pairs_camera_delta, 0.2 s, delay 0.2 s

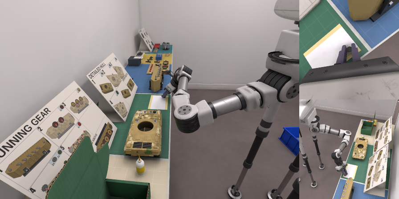R 97 -29 1054, -45 55 71, 56 -44 70, 16. Camera 528, -4 -86 -50

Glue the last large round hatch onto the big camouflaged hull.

position x=-7 y=-15 z=-23 rotation rx=-0.8 ry=-0.8 rz=-0.5 grip=-15
